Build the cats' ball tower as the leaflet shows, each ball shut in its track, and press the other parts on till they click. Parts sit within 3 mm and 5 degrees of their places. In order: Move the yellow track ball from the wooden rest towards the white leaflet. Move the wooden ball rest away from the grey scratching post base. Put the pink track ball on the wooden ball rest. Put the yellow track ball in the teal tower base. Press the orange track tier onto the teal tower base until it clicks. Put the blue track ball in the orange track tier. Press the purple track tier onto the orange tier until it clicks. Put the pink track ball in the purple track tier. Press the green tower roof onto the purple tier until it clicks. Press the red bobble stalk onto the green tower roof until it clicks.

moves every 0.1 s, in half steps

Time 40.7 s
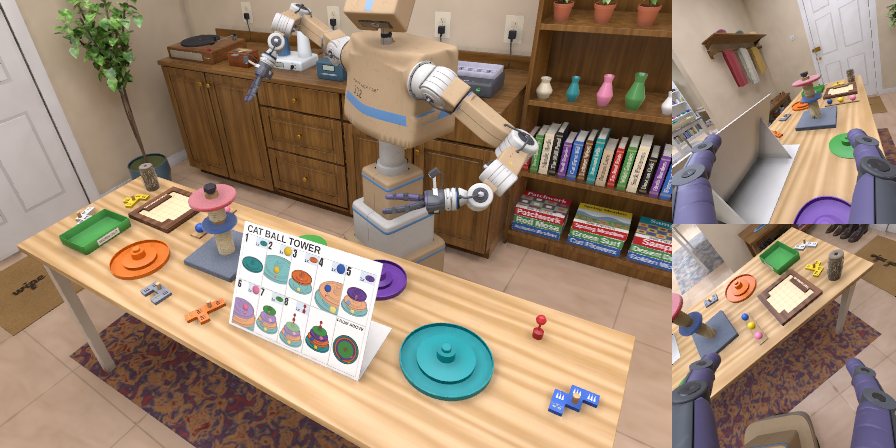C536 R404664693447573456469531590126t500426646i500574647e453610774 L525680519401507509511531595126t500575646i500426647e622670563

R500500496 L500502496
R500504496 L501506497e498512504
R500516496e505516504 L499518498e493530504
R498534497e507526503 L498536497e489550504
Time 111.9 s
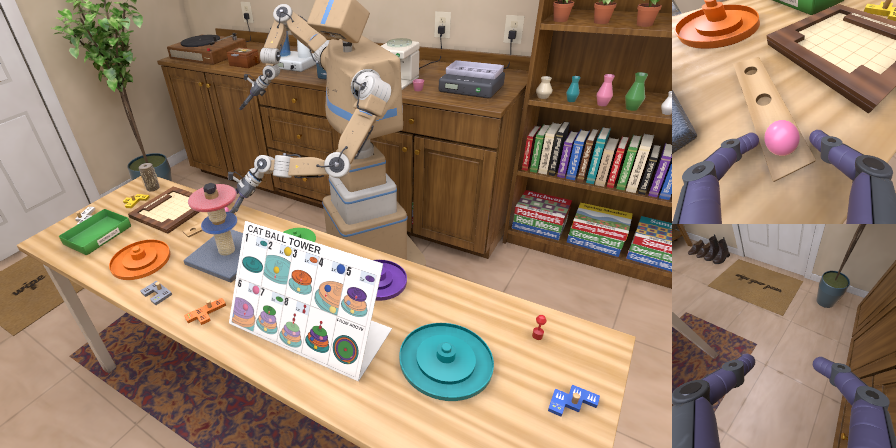C536 R368715817429569515518497598060t500462646i500538646e431623842 L378745624428564475467500594052t500535646i500466646e488709631

hold
L510478502t500502500i500498500
L520456506
L532438510
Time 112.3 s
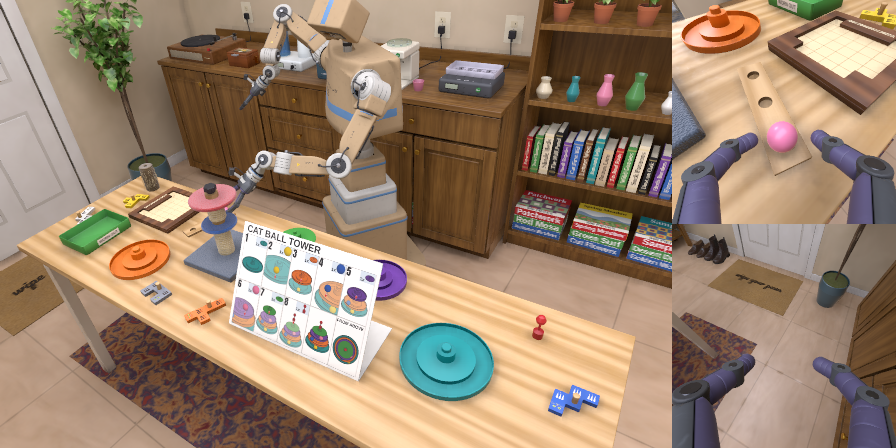C536 R368715817429569515518497598060t500462646i500538646e431623842 L380740625428564475467500594055t500536646i500465646e489710631

L546432516t500499500i500500501
L567448527501498499500t500499500e532522508
L588470537501498496500i500501500e546532516
L600490543503498494500e555538525
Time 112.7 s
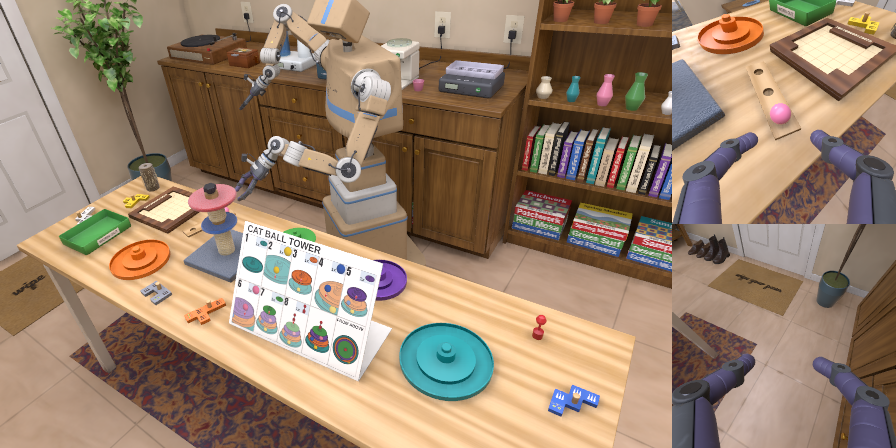C536 R368715817429569515518497598060t500462646i500538646e431623842 L395731631429565475467500594054t500536646i500465647e497715632

L604500544502498493500
L605510543502496493500
L604520539503496492500
L597540529504496490500
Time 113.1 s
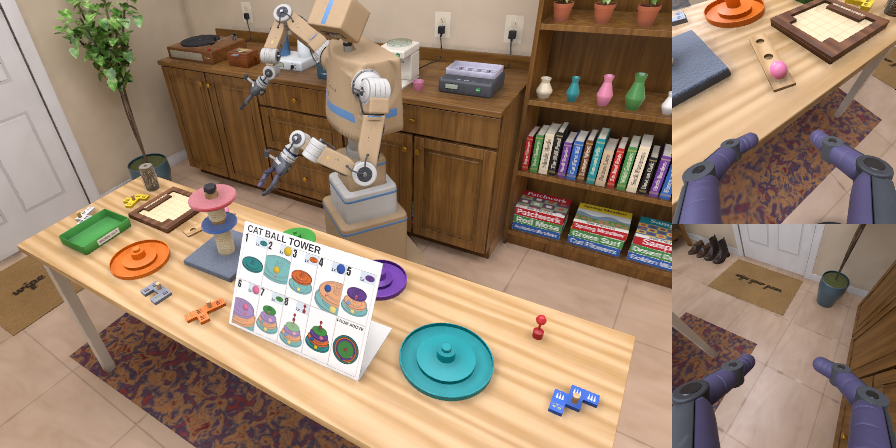C536 R368715817429569515518497598060t500462646i500538646e431623842 L413733639431568474465500594054t500536646i500466647e511722636

L589562517506494489500
L571582501506492486500
L557596490507492485500
L546602484509492483500e537486475
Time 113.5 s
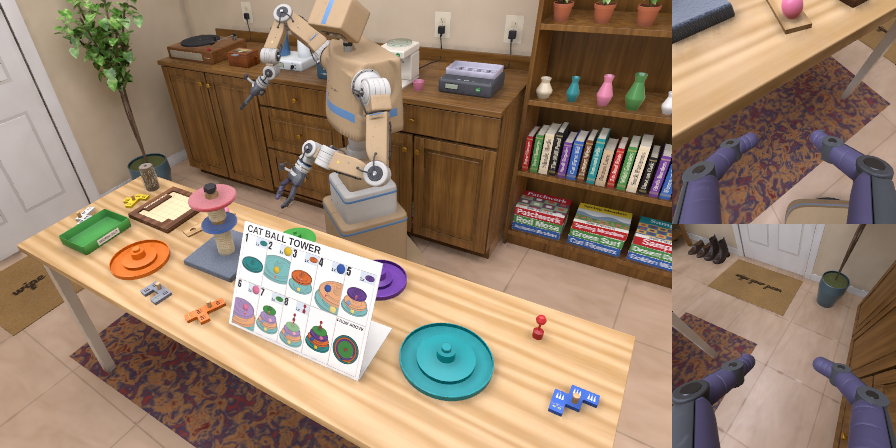C536 R368715817429569515518497598060t500462646i500538646e431623841 L428749639439575474461500592054t500536646i500466647e523717624

L543602481509492483500e541504508
L544600482507492485500e539512523
L547598482506494486500e532510519
L553596485506494486500e529506513
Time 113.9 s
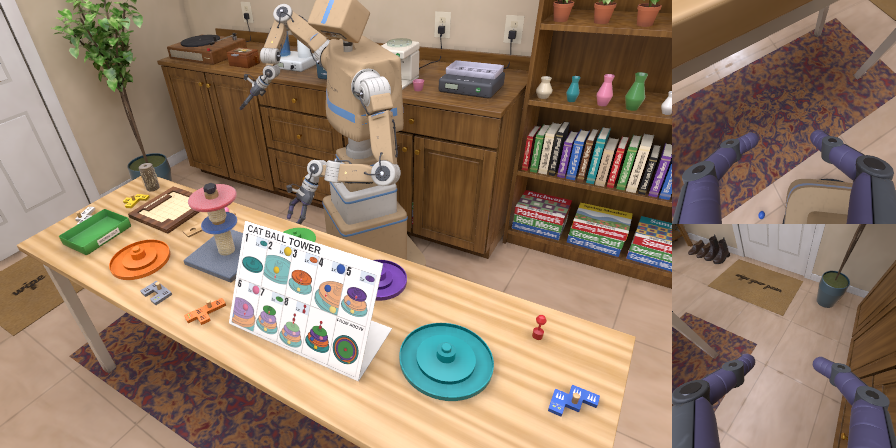C536 R368715817429569515518497598060t500462646i500538646e431623842 L439773635451583475455500589054t500536646i500465647e531718627

L558592485507492485500e528504512
L565586490509492486500
L571582493509492486500e536508523
L578574497509492486500e540510530
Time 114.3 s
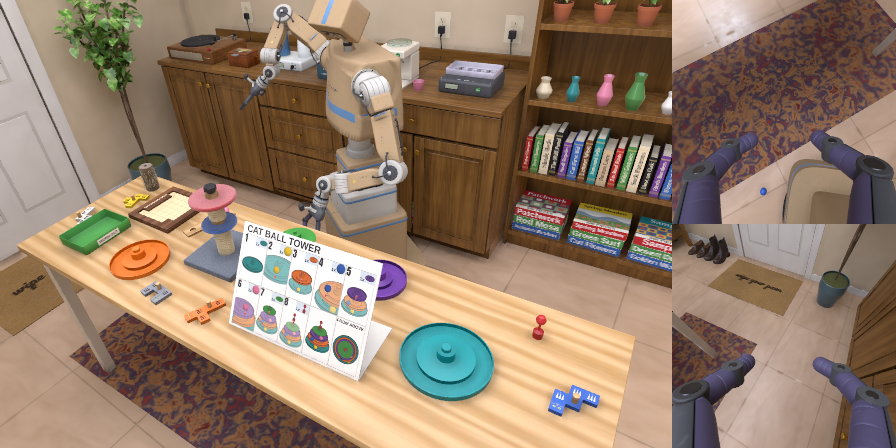C536 R368715817429569515518497598060t500462646i500538646e431623842 L453791633461589478450500587054t500536646i500465647e538719630

L583570500510494485500
L588564504510494485500
L590560504509494486500
L596554507509494486500
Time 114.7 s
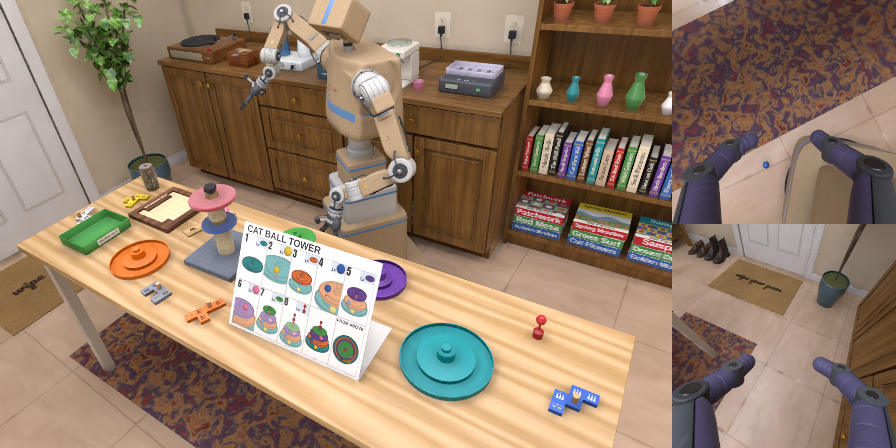C536 R368715817429569515518497598060t500462646i500538646e431623841 L471805634472594483446499584054t500536646i500465647e546719634

L600552509510494485500e543494525
L600550512510494485500
L599548513509494486500
L600548512509494486500
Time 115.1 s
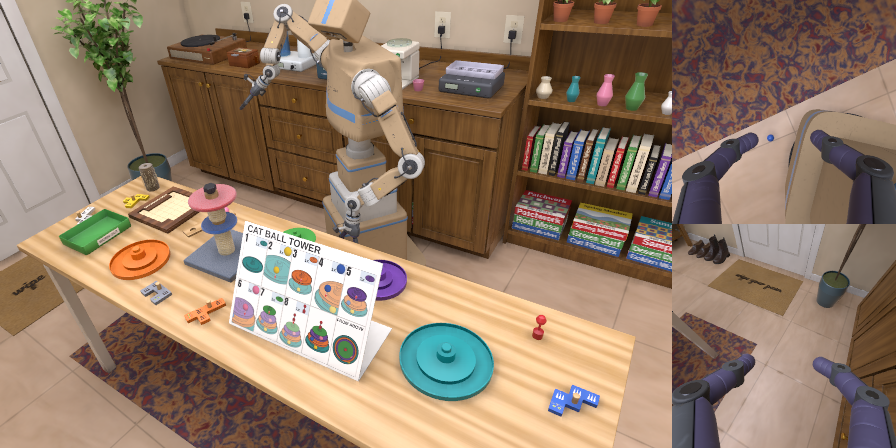C536 R368715817429569515518497598060t500462646i500538646e431623841 L492816637482598488443499582054t500536646i500465647e555717638

L599546510510494487500
L597546512512494486500e518492505
L597546512510494485500e513494504
L600548512509494486500e510498507
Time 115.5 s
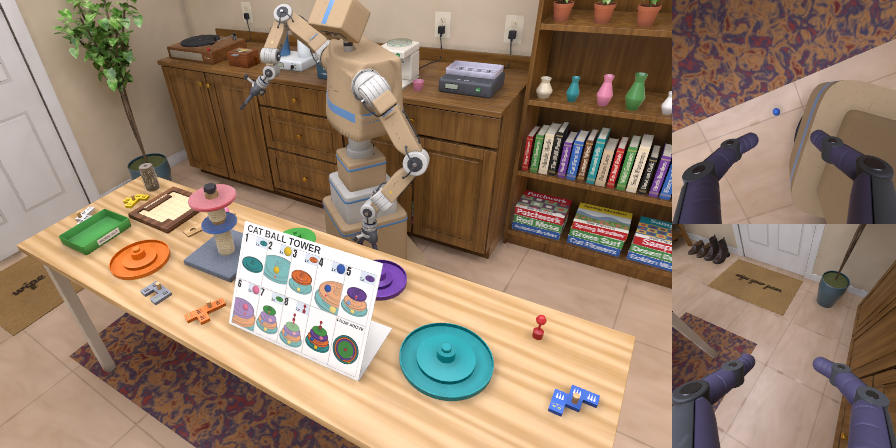C536 R368715817429569515518497598060t500462646i500538646e431623841 L510825639492599494440499580054t500536646i500465647e560716640

L595546512509494486500e507500510
L578536508509494489500e501502507
L554524507506496492500
L528512503
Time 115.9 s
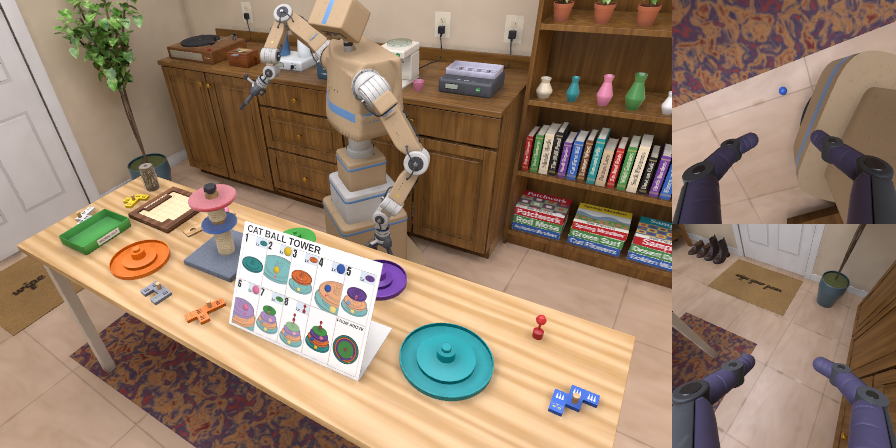C536 R368715817429569515518497598060t500462646i500538646e431623841 L527833641500600500436500577054t500536646i500465647e560716642

hold
hold
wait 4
L500500500
hold
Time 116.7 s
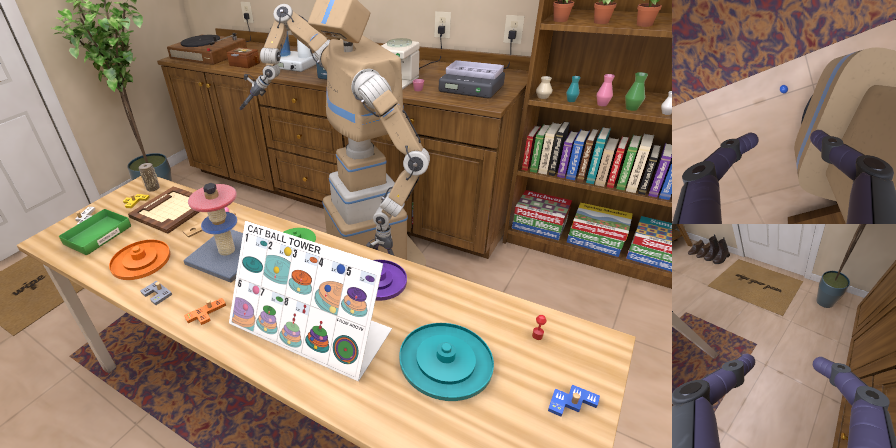C536 R368715817429569515518496598060t500462646i500538646e431623841 L527834641500600500436500577054t500536646i500465647e560716642

hold
hold
R503498500 L501500499
R503504500e500506500 L501504499e501508507
R503512500e501516501 L500512500e503518514
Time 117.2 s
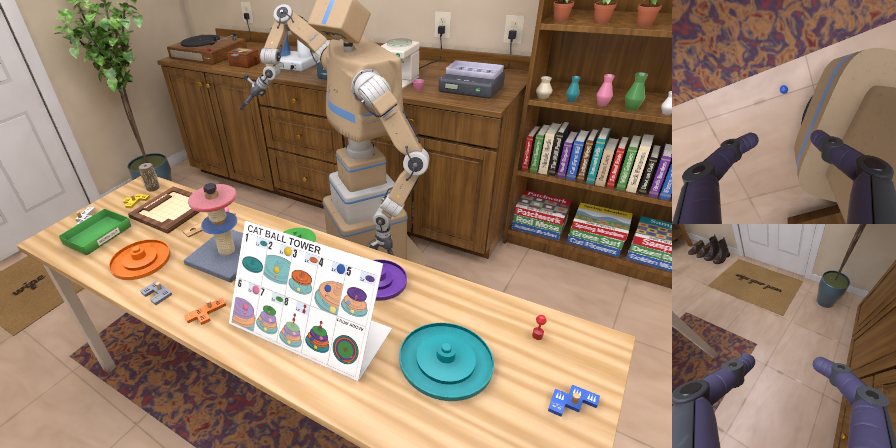C536 R369716817429569515518497598060t500462646i500538646e431624841 L527834640500600500436500577054t500536646i500465647e560717643

R501520501e500524503 L501520501e505526517
R500526500e500532503 L501528501e504532518
R501534499e499538501 L503534500e503540517
R501542499e497544500 L503542500e500546517
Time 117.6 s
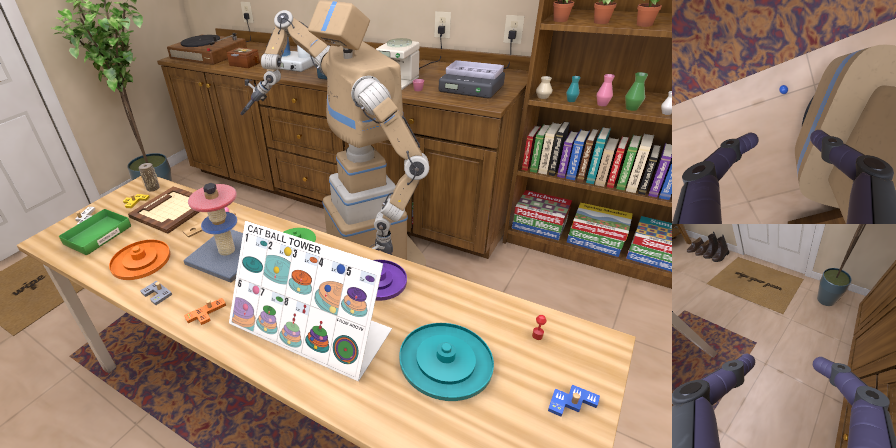C536 R368723817429569515517497598060t500462646i500538646e430630842 L528841641500600500437500577054t500536646i500465647e561723646

R503546500e496548501 L501548499e495550518
R503550500e494552503 L500552500500500500500e491550517
R503548500e494550503 L500548500e494550514
R500546500e497548503 L503546500e497546511
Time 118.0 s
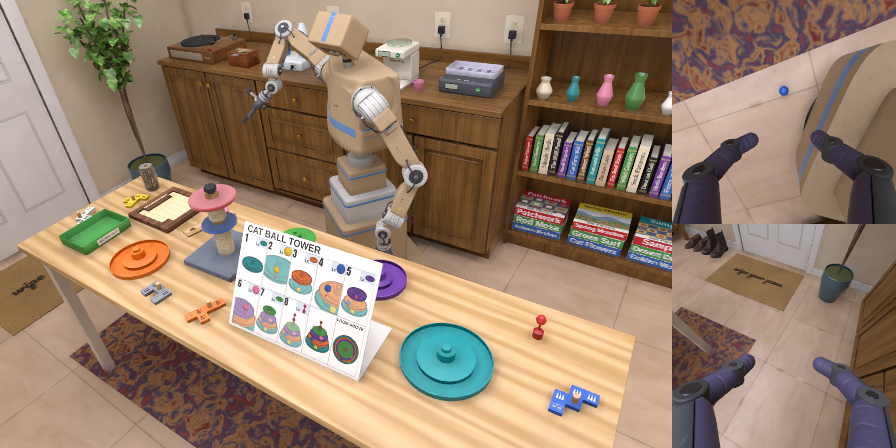C536 R368734817429569515517497598060t500462646i500538646e429641842 L528852641500600500436500577054t500536646i500465647e559733649

R501540499e500544503 L503542500e498544510
R503540500e499544501 L500540500e498544510
R503540500e499546501 L501542501e498544510
R501538501e500544503 L501538501e500542508
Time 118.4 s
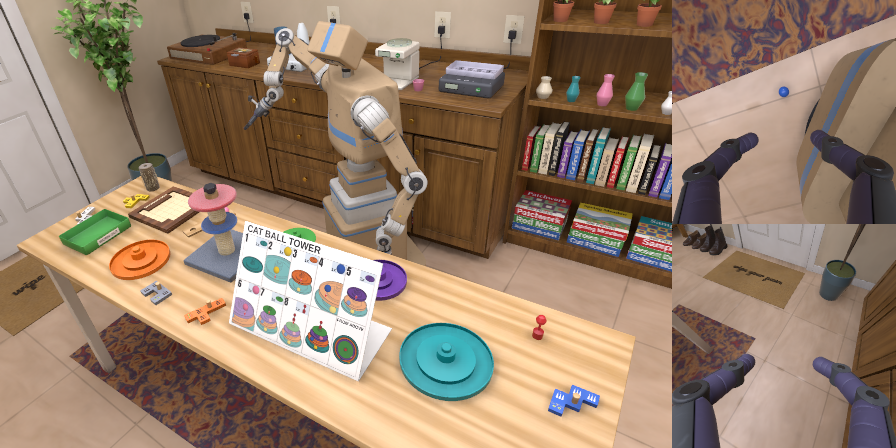C536 R368743817429569515518497598060t500462646i500538646e429650843 L528861641501600500436500577054t500536646i500465647e559743652

R503540500e497544503 L501540499e498542507
R503540500e499544501 L501540499e498542507
R501542499e496546501 L500544500e496546507
R501540499e497546503 L501542501e497544508
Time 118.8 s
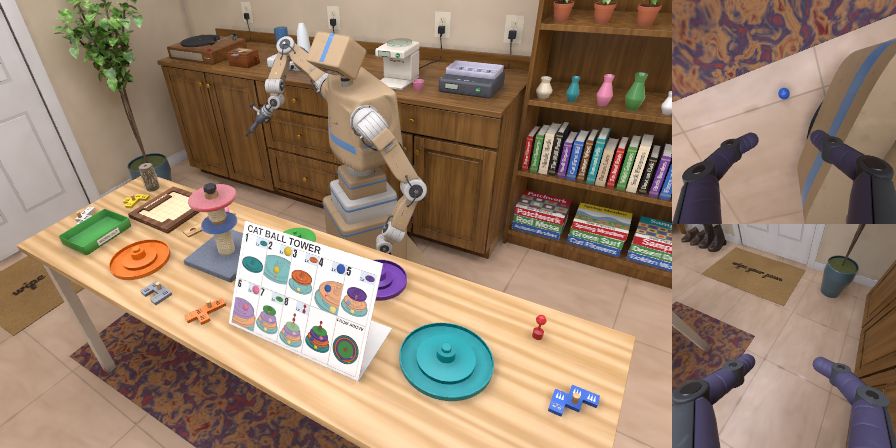C536 R369752817429569515517497598060t500462646i500538646e429660843 L528870641501600500436500577054t500536646i500465647e559752653

R501538499e499544501 L501540501500500500500e498542507
R501540501e497546503 L501542499e497544506
R501542501e497546503 L500542500e496544507
R503538500499500499500e497544503 L500540500e496542507
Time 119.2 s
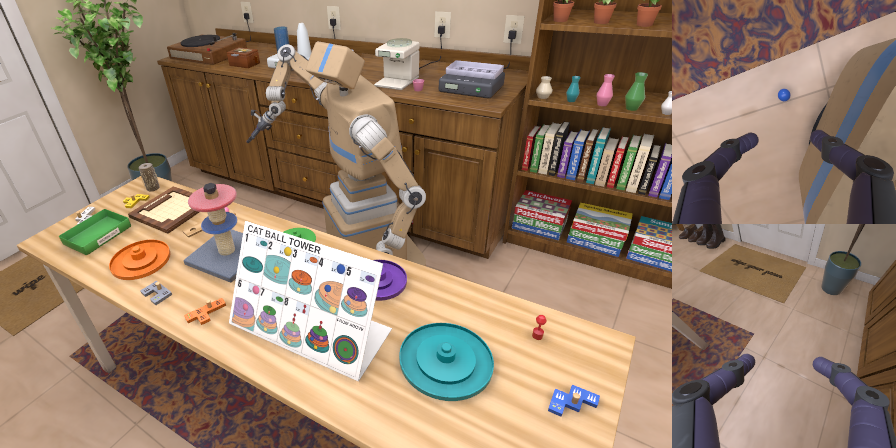C536 R368761817429569515518497598060t500462646i500538646e428669844 L528879641501600500436500577054t500536646i500465647e558761654

R501536499e497542503 L500538500e496540507
R503538500e496544501 L503540500e496540507
R500534500e497542500 L503536500e500538506
R503538500e496546501 L501538501e497540506
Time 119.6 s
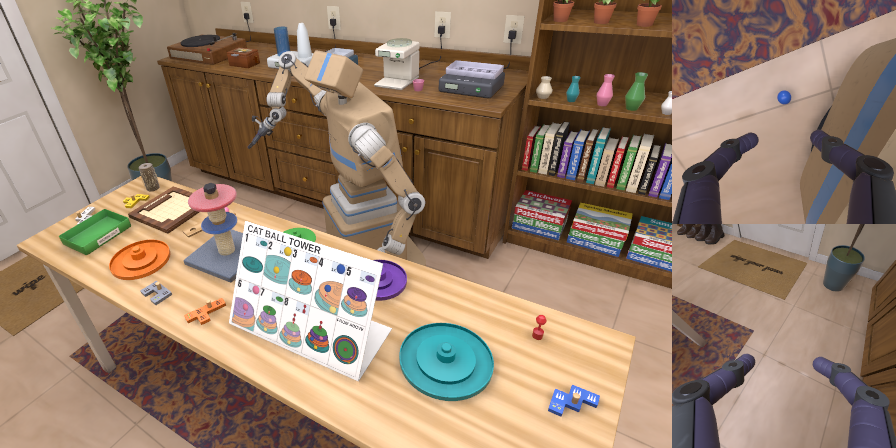C536 R368769817430569515518497598060t500462646i500538646e428678845 L528887641501600500436500577054t500536646i500465647e557769656

R503538500e496546501 L501540501e496542507
R503538500e496546501 L500540500e496542507
R500538500e496546501 L501540499e496542507
R500536500e496544501 L500538500e497540506
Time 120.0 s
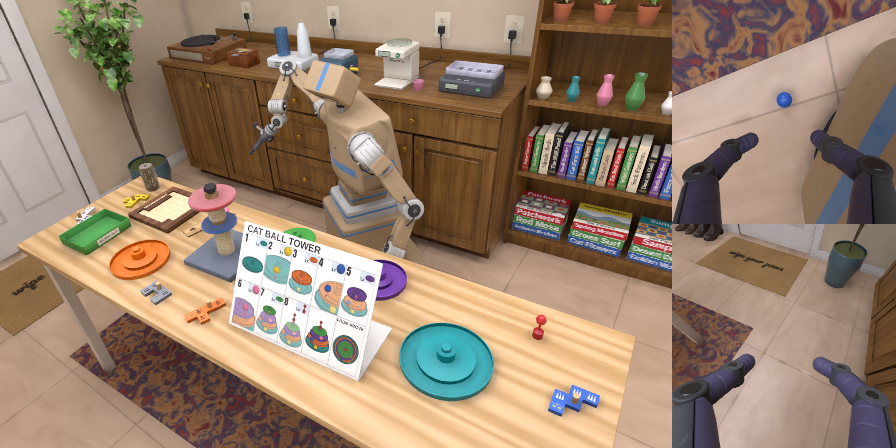C536 R368778817430570515518497598060t500462646i500538646e428687846 L528896641501600500436500577054t500536646i500465647e557777657

R501536501e496546501 L500538500e496540507
R503540500e494548503 L500540500e494542506
R503538500e494548503 L500540500e494542506
R501538499e496546501 L500540500e493542507
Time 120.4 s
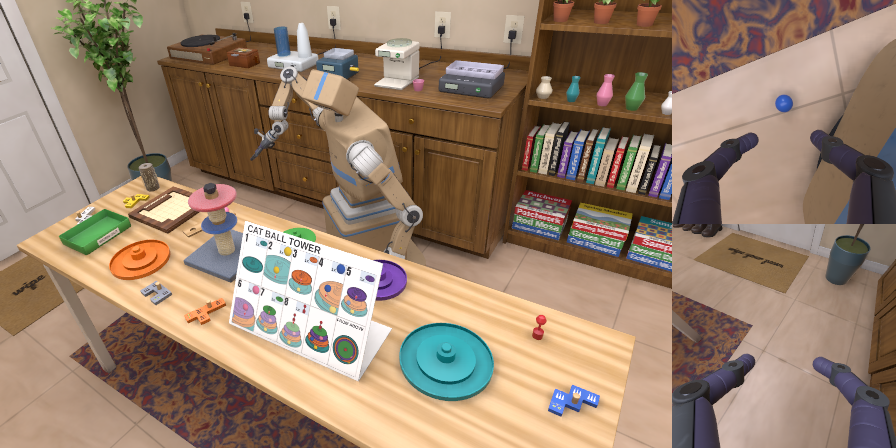C536 R369787817430570515518497598060t500462646i500538646e428697846 L528904641501600500436500577054t500536646i500465647e556786658

R501538501e496548501 L500540500e494542508
R501540501e496550504 L500542500e493544510
R501536501e496548504 L499540499e494542508
R501536499e496550504 L499540499e491542508
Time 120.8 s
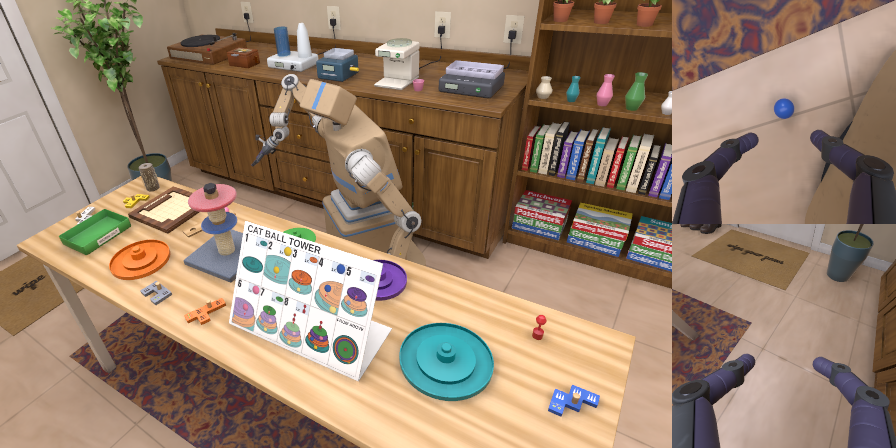C536 R369795817430570515518497598060t500462646i500538646e427707848 L528913641501600500436500577054t500536646i500465647e554794660

R501536499e496550504 L499540499e493542510
R500530500e499544501 L499534499e497540511
R501524501501500501500e500536500 L497528500e500536514
R501514501e500526500 L499518499e498524513
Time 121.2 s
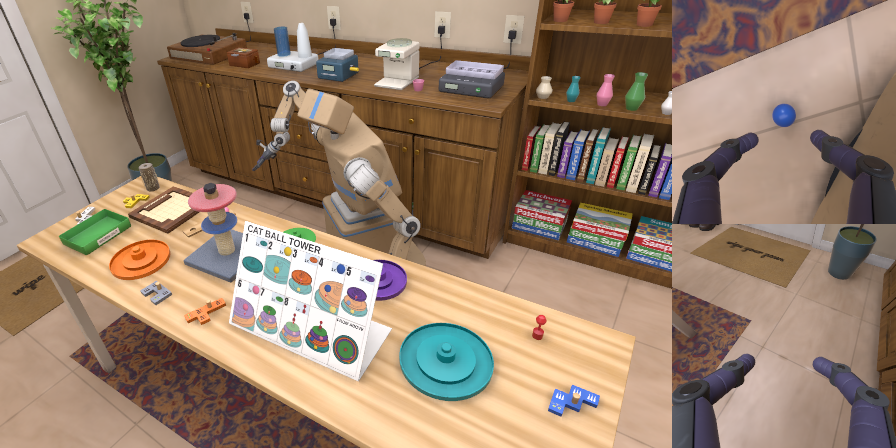C536 R369802817429569515517497598060t500462646i500538646e428716848 L528920641501600500436500577054t500536646i500465647e553803662

R501508501e499518501 L497512500e494516511
Re499510501 L499504499499500501500e494508508
Le497502506
L501500501
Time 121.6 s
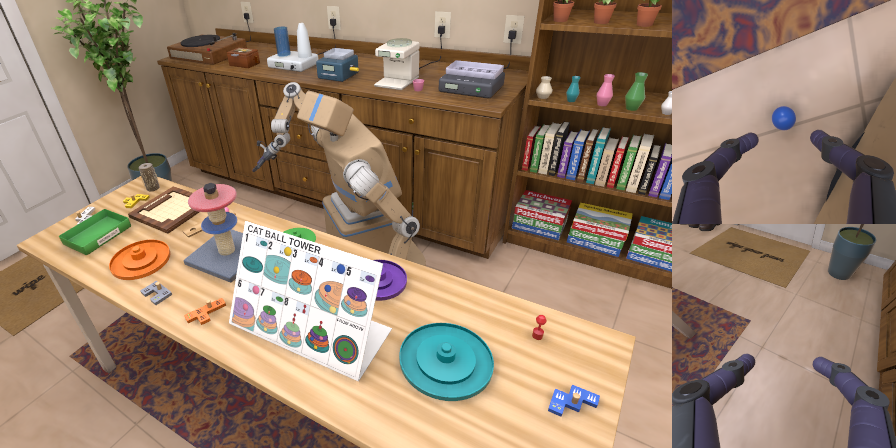C536 R368803817429569515517497598060t500462646i500538646e428718849 L527921640500600500436500577054t500536646i500465647e553805664

hold
hold
R501496499 L500520500
L499542499
